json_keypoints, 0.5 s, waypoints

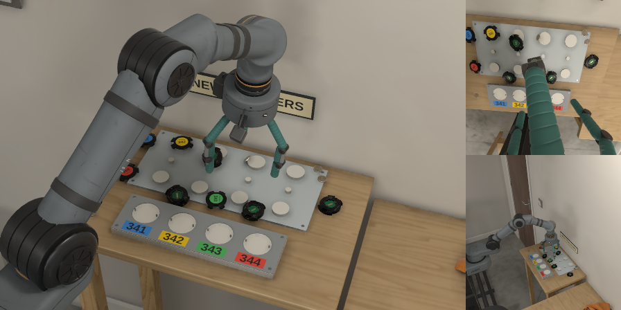R 654 -168 144, 6 10 -99, 74 -67 -2, 128. Base. Camera -305 -474 1104, 69 23 -69, 33 -94 1
{"arm": {"points": [645.9, -179.3, 262.7, 599.1, -117.8, 144.8, 708.3, -217.7, 142.2]}, "base": [0.0, 0.0, 0.000]}

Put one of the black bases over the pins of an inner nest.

{"arm": {"points": [657.1, -193.0, 223.7, 593.5, -165.5, 101.0, 738.6, -193.1, 108.7]}}
